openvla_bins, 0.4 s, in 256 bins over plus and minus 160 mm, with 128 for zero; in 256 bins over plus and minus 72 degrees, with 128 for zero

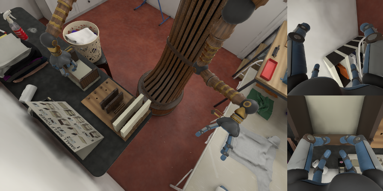R -562 -192 1041, -12 42 90, 11 91 -41, 52, tips 0 -36 178, 35 0 179, 0 36 179, -36 0 179. L 389 274 808, -62 76 20, -11 -33 94, 195, tips 0 110 179, 110 0 179, 0 -110 179, -110 0 179. Base. Camera 1803, 10 -43 -90

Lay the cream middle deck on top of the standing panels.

189 154 93 126 136 144 68 128 128 128 128 128 128 128 128 128 128 128 128 128 128 128 128 128 128 255 128 128 128 128 128 128 128 128 128 128 128 128 128 128 128
